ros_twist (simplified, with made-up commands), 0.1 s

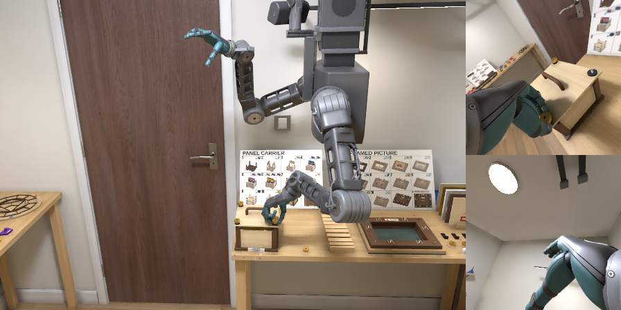R 502 91 834, 53 77 -34, 48 6 88, 96, tips 15 -12 123, 21 106 124, 4 106 125, -13 107 122. L 226 99 147, 0 -1 -100, -97 26 0, 23, tips 15 -28 125, 24 -66 126, 7 -66 125, -10 -40 66. Base. Camera 210 1599 992, 11 -93 -35, -99 -11 -3

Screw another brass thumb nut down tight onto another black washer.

right_twist: {linear: {x: 0.000, y: 0.000, z: 0.000}, angular: {x: 0.00, y: 0.00, z: 0.00}}
right_gripper: {position: 0.096}
right_thumb: {thumb_x: 0.000, thumb_y: 0.000, thumb_z: 0.000}
right_index: {index_x: 0.000, index_y: 0.000, index_z: 0.000}
right_middle: {middle_x: 0.000, middle_y: 0.000, middle_z: 0.000}
right_ring: {ring_x: 0.000, ring_y: 0.000, ring_z: 0.000}
left_twist: {linear: {x: 0.000, y: 0.000, z: 0.000}, angular: {x: 0.00, y: -0.01, z: 0.58}}
left_gripper: {position: 0.016}
left_thumb: {thumb_x: 0.002, thumb_y: -0.009, thumb_z: -0.009}
left_index: {index_x: 0.000, index_y: 0.000, index_z: 0.000}
left_middle: {middle_x: 0.000, middle_y: 0.007, middle_z: -0.009}
left_ring: {ring_x: 0.000, ring_y: 0.000, ring_z: 0.000}
cmd_vel: {linear: {x: 0.000, y: 0.000}, angular: {z: 0.00}}
